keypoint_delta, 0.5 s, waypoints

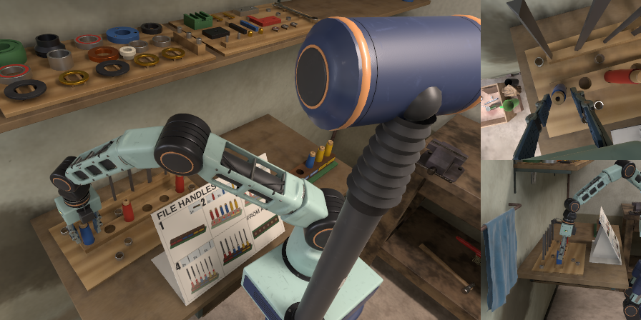R -388 856 609, -11 99 12, 72 -1 69, 49. Base. Camera 942, 6 65 75, 100 -9 0

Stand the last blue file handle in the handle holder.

R494507508533499534464500467 B500500500
